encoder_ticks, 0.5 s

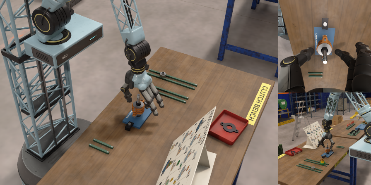R joints -5 29 -6 129 9 21 -15, 561 -1 98, 3 0 -100, 99 12 3, 68, tips 0 -47 176, 30 104 172, 0 44 178, -30 104 172. Torso joints 607. Base. Camera 1298 -1072 1256, -43 63 -65, 82 58 1
1988,2375,1977,3515,2145,2287,1879,68,0,-47,176,30,104,172,0,44,178,-30,104,172,607,0,0,2048

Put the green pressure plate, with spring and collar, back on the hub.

1846,2324,1960,3556,2137,2301,2011,80,0,-53,176,30,125,157,0,50,178,-30,125,157,607,0,0,2048
